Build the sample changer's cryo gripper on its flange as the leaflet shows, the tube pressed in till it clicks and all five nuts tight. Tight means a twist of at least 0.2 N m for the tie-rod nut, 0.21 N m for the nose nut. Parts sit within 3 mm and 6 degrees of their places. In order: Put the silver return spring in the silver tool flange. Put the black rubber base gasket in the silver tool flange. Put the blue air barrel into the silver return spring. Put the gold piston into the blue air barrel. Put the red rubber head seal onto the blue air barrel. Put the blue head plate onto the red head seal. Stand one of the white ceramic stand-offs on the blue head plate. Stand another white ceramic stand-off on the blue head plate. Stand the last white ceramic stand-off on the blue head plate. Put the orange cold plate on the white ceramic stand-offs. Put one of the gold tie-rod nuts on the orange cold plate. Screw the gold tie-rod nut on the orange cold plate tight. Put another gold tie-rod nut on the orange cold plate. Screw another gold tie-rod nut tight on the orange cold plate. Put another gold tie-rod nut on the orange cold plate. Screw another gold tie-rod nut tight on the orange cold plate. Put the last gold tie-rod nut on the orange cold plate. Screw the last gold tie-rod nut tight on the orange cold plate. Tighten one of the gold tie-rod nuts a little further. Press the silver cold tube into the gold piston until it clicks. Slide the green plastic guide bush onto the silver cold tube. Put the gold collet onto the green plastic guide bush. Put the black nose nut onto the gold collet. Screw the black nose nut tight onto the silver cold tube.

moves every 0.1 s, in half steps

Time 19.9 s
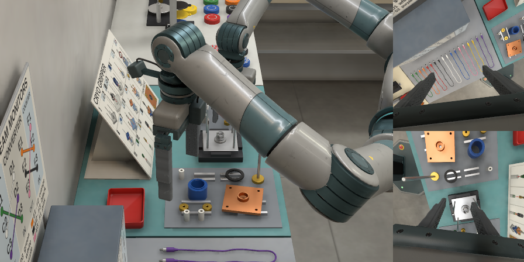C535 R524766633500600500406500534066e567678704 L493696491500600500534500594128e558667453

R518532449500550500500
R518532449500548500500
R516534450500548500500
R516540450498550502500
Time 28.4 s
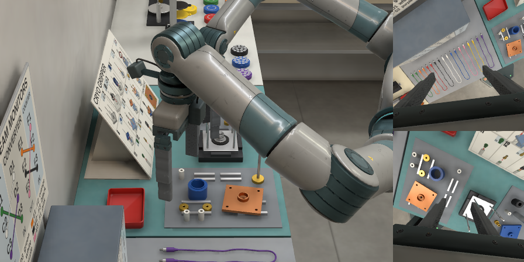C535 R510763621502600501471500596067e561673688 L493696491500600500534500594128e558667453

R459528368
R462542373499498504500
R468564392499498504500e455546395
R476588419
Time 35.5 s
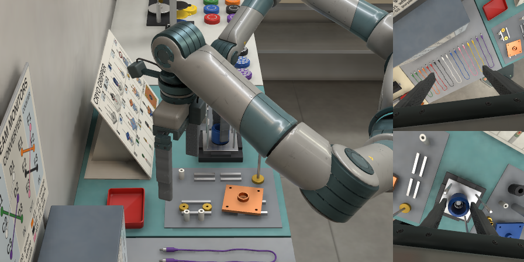C535 R519786651500600500473500596063e570686711 L493696491500600500534500594128e558667453

R502482502
R502462502
R502432502
R502406502
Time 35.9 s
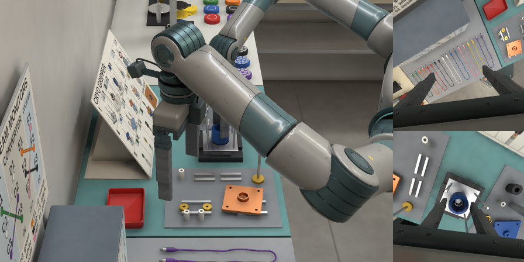C535 R519781651500600500473500596063e571683712 L493696491500600500534500594128e558667453

R505386497e523438495
R510376490e527432490
R526384468e520432481
R539398444500502500460e513438473
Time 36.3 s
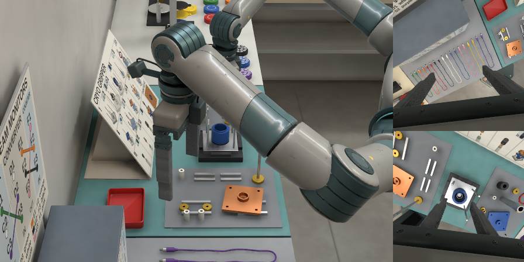C535 R521763650500600500473500596063e576673711 L493696491500600500534500594128e558668453

R556424420500502500460e502442461
R566444406500502500466e494448452
R574460398e490452445
R575466394500502498500
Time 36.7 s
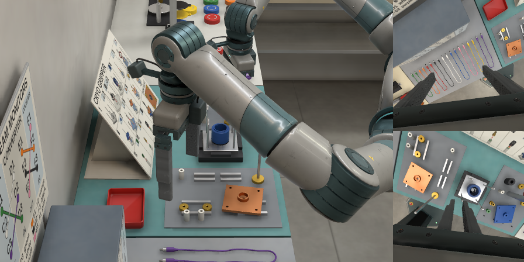C535 R530752635499600501474499597021e576663704 L493696491500600500534500594128e558667453

R575468394500504498500
R572470398
R563474415
R551482432498502500500
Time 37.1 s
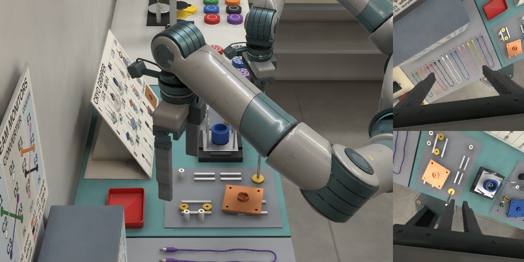C535 R542747619500600501476499597021e574655693 L493696491500600500534500594128e558667453

R533496456
R520510477
hold
R504508499
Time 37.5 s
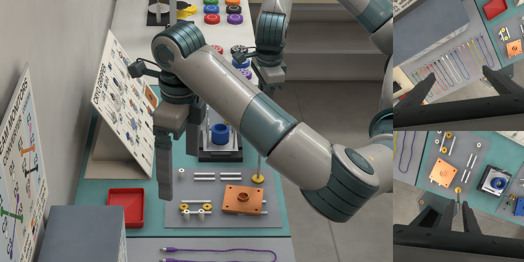C535 R546748613499600500476499597021e573654689 L493696491500600500534500594128e558667453

hold
hold
hold
R502514502
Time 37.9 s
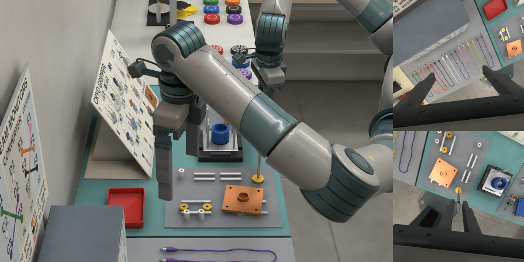C535 R546748613499600500476500597021e573654689 L493696491500600500534500594128e558667453

R502532502
R502560502e476526491
R502582502e469534488
R502596502
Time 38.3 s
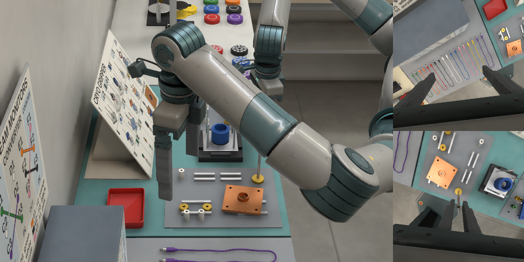C535 R546758613500600500476500597021e570657689 L493696491500600500534500594128e558667453

R504600501
R502586502
R504572501
R502552502
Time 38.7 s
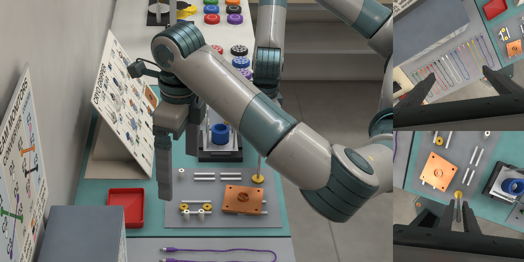C535 R546772613500600500476500597021e564665687 L493696491500600500534500594128e558667453

R502538502
R502524502
hold
hold
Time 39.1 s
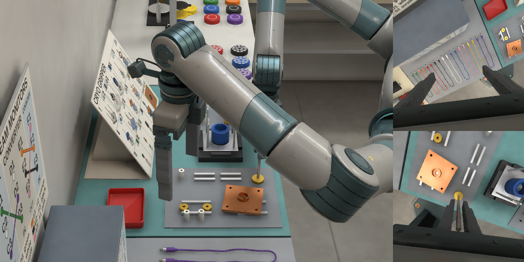C535 R546777613500600500476500597021e562668686 L493696491500600500534500594128e558667453

hold
hold
R502498500500500500479
hold
hold
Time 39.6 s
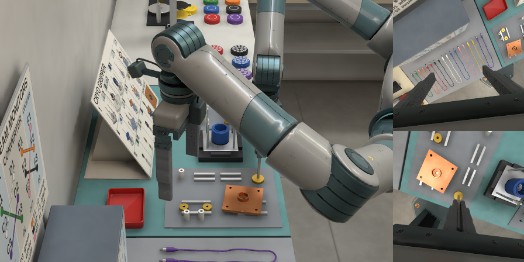C535 R546777613500600500476500597007e562668686 L493696491500600500534500594128e558667453

hold
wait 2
R502482502
R502460502
R502426502e526460509
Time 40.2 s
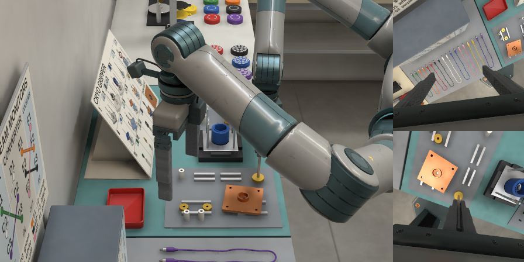C535 R546775613500600500476500597007e563667686 L493696491500600500534500594128e558667453

R502400502e537448512
R502378502e544440513
R502368502e546442515
R501370504e546446513
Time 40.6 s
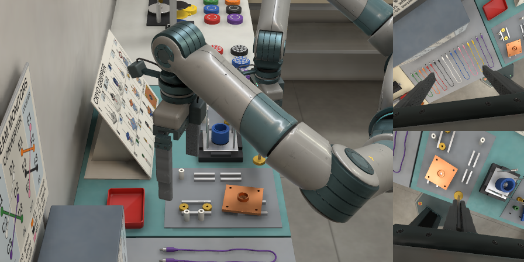C535 R546760613499600500476500597007e570658688 L493696491500600500534500594128e558667453

R496384509e542458513
R486412528e534478523
R468440552500498500500e527498539
R452466580e520516553
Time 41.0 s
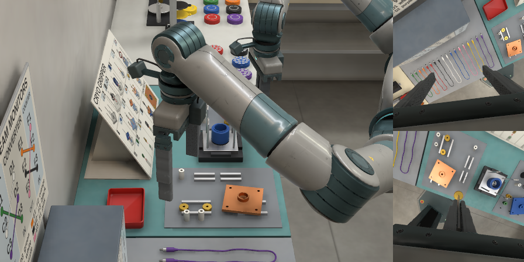C535 R543741617500600500476500597007e576652692 L493696491500600500534500594128e558667453

R438482599500496500500e517530562
R430492611e516536562
R427494616e515538558
R428494614500498502500e513536550
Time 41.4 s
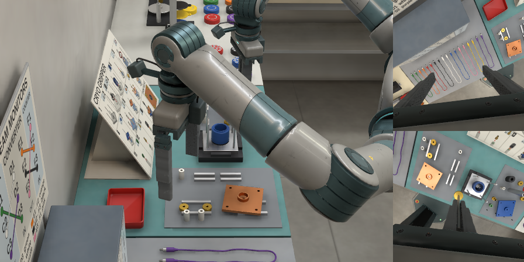C535 R532739633500600500474500597007e579657703 L493696491500600500534500594128e558667453

R432496609e509534543
R444512592502498502500
R458530571
R476558542
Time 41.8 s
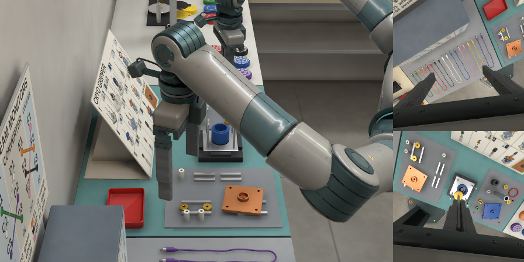C535 R521740649500600500473500596007e581663710 L493696491500600500534500594128e558667453

R490580521500498500500
R497578507
R500564502
R502536502
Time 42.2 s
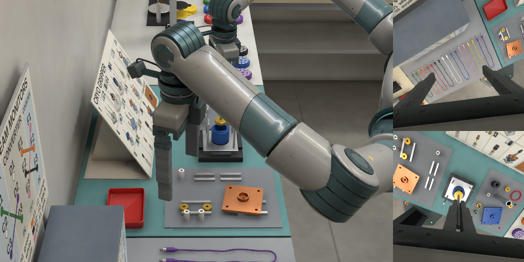C535 R519753651500600500472500596007e578670712 L493696491500600500534500594128e558668453

hold
R504504501
hold
hold
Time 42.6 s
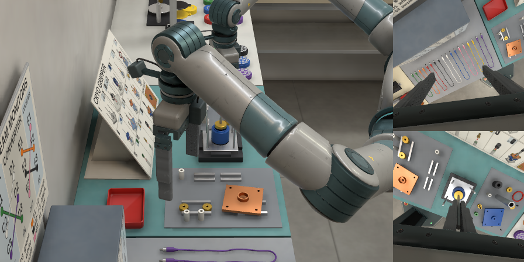C535 R520755651500600500472500596007e577671712 L493696491500600500534500594128e559667453

hold
R504502501
R505508503
R505512503
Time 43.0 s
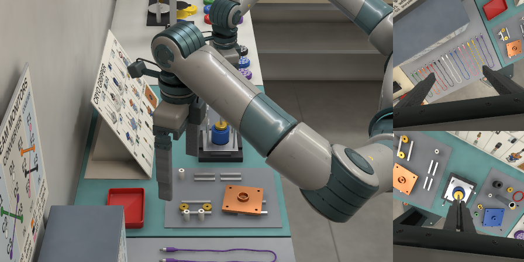C535 R520756651500600500472500596007e577671712 L493696491500600500534500594128e558667453

R502512502
R502512502
R504512501
R504508501
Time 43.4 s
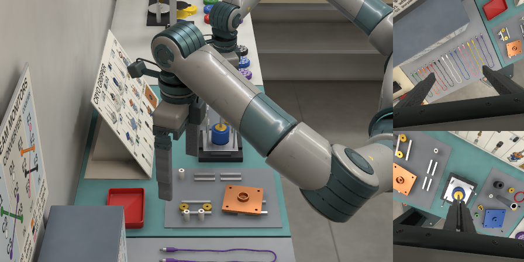C535 R520759651500600500472500596007e577673713 L493696491500600500534500594128e558667453

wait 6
R504498501
hold
hold
R504506501
R504514501e493504495
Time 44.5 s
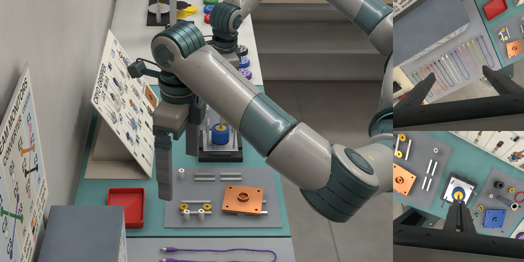C535 R520759651500600500472500596007e577673713 L493696491500600500534500594128e558667453

R504520501
R502518502
hold
R502508502500500500510
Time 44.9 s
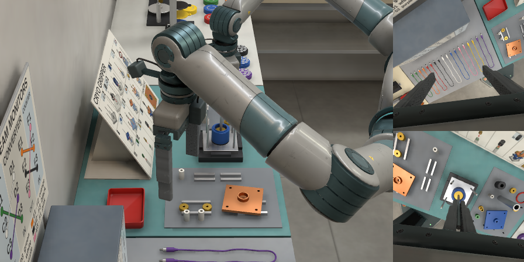C535 R520762651500600500472500596007e576674713 L493696491500600500534500594128e558667453

hold
hold
hold
hold
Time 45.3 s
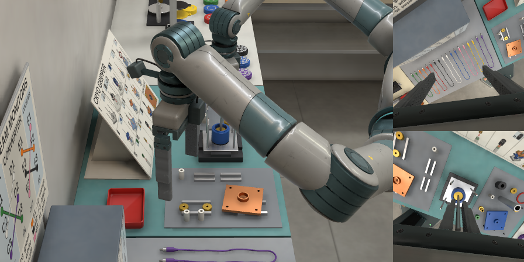C535 R520763652500600500472500596017e576674713 L493696491500600500534500594128e558667453

hold
hold
R502482502
R502460502
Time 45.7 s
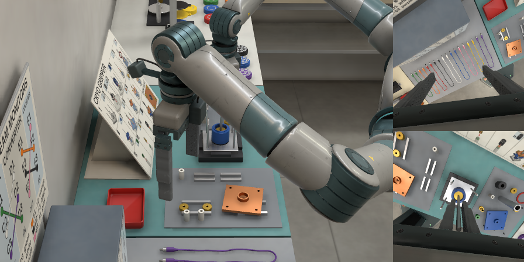C535 R520763652500600500472500596017e576674713 L493696491500600500534500594128e558667453

R502426502
R504396501
R504374501
R502368502e524440480
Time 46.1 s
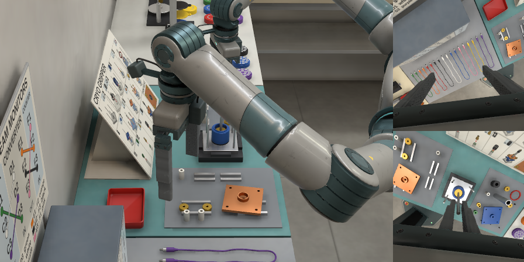C535 R520748652499600500473500596017e580668712 L493696491500600500534500594128e558667453

R501380504
R500400508
R495442526
R489482545500502500500
